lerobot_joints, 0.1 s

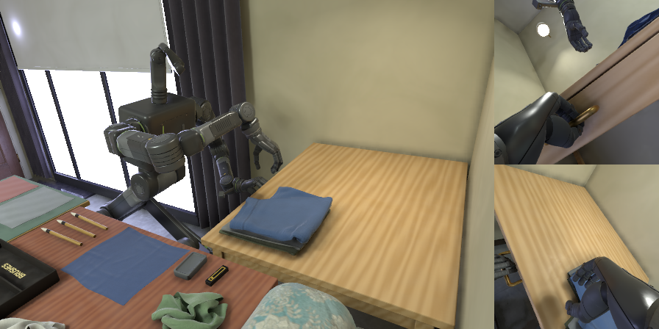R joints 104 19 -81 95 -106 81 -132, 521 24 906, -15 -8 -99, 87 47 -17, 38, tips 15 20 124, 21 73 125, 4 73 125, -13 74 122, -28 76 109. L joints -1 35 -42 113 -92 -50 110, 445 167 694, 87 -1 -48, -48 0 -87, 0, tips 14 -42 122, 22 -48 123, 4 -46 123, -12 -44 120, -27 -51 108. Torso joints 172. Base. Camera 1087 -963 1413, -50 77 -40, 85 52 -7
{"right_j1.pos": 103.9, "right_j2.pos": 18.7, "right_j3.pos": -81.4, "right_j4.pos": 94.7, "right_j5.pos": -106.1, "right_j6.pos": 81.0, "right_j7.pos": -131.9, "right_grip.pos": 39, "right_thumb_x.pos": 14.8, "right_thumb_y.pos": 20.3, "right_thumb_z.pos": 123.9, "right_index_x.pos": 20.9, "right_index_y.pos": 73.0, "right_index_z.pos": 125.4, "right_middle_x.pos": 3.8, "right_middle_y.pos": 73.1, "right_middle_z.pos": 124.9, "right_ring_x.pos": -12.9, "right_ring_y.pos": 73.7, "right_ring_z.pos": 121.8, "right_little_x.pos": -27.9, "right_little_y.pos": 75.9, "right_little_z.pos": 109.3, "left_j1.pos": -0.9, "left_j2.pos": 34.6, "left_j3.pos": -42.4, "left_j4.pos": 112.7, "left_j5.pos": -92.4, "left_j6.pos": -50.3, "left_j7.pos": 109.6, "left_grip.pos": 0, "left_thumb_x.pos": 14.2, "left_thumb_y.pos": -42.4, "left_thumb_z.pos": 122.4, "left_index_x.pos": 21.5, "left_index_y.pos": -48.3, "left_index_z.pos": 122.9, "left_middle_x.pos": 4.3, "left_middle_y.pos": -46.1, "left_middle_z.pos": 122.9, "left_ring_x.pos": -12.0, "left_ring_y.pos": -43.7, "left_ring_z.pos": 120.2, "left_little_x.pos": -27.3, "left_little_y.pos": -51.0, "left_little_z.pos": 108.4, "t1.pos": 172.2, "forward.pos": 0.0, "left.pos": 0.0, "turn_left.pos": 0.0}

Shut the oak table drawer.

{"right_j1.pos": 103.9, "right_j2.pos": 18.7, "right_j3.pos": -81.4, "right_j4.pos": 94.6, "right_j5.pos": -106.0, "right_j6.pos": 80.9, "right_j7.pos": -131.9, "right_grip.pos": 39, "right_thumb_x.pos": 14.6, "right_thumb_y.pos": 20.1, "right_thumb_z.pos": 123.9, "right_index_x.pos": 20.8, "right_index_y.pos": 73.0, "right_index_z.pos": 125.3, "right_middle_x.pos": 3.8, "right_middle_y.pos": 73.1, "right_middle_z.pos": 124.9, "right_ring_x.pos": -12.8, "right_ring_y.pos": 73.3, "right_ring_z.pos": 121.8, "right_little_x.pos": -27.9, "right_little_y.pos": 75.5, "right_little_z.pos": 109.3, "left_j1.pos": 0.0, "left_j2.pos": 34.1, "left_j3.pos": -42.0, "left_j4.pos": 112.2, "left_j5.pos": -91.5, "left_j6.pos": -49.6, "left_j7.pos": 109.0, "left_grip.pos": 0, "left_thumb_x.pos": 18.7, "left_thumb_y.pos": -66.9, "left_thumb_z.pos": 110.2, "left_index_x.pos": 19.9, "left_index_y.pos": -38.5, "left_index_z.pos": 118.1, "left_middle_x.pos": 4.7, "left_middle_y.pos": -42.3, "left_middle_z.pos": 120.8, "left_ring_x.pos": -11.4, "left_ring_y.pos": -43.9, "left_ring_z.pos": 119.5, "left_little_x.pos": -27.3, "left_little_y.pos": -50.9, "left_little_z.pos": 108.4, "t1.pos": 172.3, "forward.pos": 0.2, "left.pos": 0.0, "turn_left.pos": 0.0}
